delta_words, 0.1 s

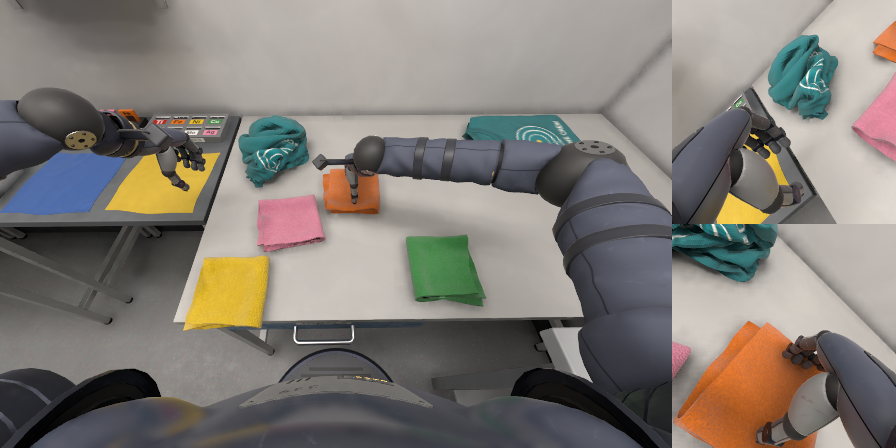R 45 519 483, 0 100 0, -9 0 100, 88, tips 15 -4 124, 21 98 125, 4 98 125, -13 99 122, -28 99 105. L -310 379 383, 0 100 0, -16 0 -99, 44, tips 15 -17 124, 21 -76 125, 4 -76 125, -13 -76 122, -28 -79 109. Base. Head 0 56. Camera 1372, 0 83 56, 100 0 0

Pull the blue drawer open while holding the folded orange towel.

R down 5 tipaway 0 close 1t500500500i500500500m500500500r500499500l500500500 L right 0 open 1t500500500i500500500m500501500r500501500 B500500500
